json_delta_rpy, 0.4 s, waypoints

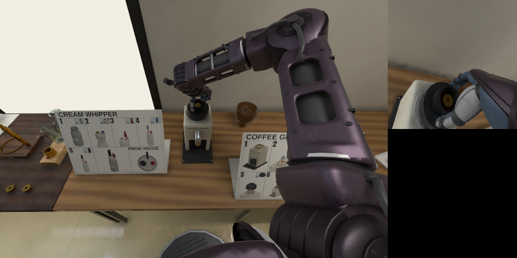R 561 -224 269, 0 0 -100, 57 -82 0, 65, tips 12 1 104, 20 78 105, 5 79 105, -9 34 56, -18 33 50. Base. Head -22 51. Camera 122 -30 703, 58 -23 -78, -37 -93 0

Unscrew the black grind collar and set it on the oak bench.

{"arm": {"position": {"x": 0.1, "y": -0.5, "z": 0.1}, "grip": 0.61, "thumb": {"thumb_x": 0.0, "thumb_y": 9.5, "thumb_z": 0.0}, "index": {"index_x": 0.0, "index_y": -8.4, "index_z": 0.0}, "middle": {"middle_x": 0.0, "middle_y": -8.2, "middle_z": 0.0}, "ring": {"ring_x": -0.1, "ring_y": -0.1, "ring_z": 0.3}, "little": {"little_x": 0.1, "little_y": -0.3, "little_z": 0.4}}, "base": {"forward": -0.1, "left": -0.2, "turn_left": 0.0}}
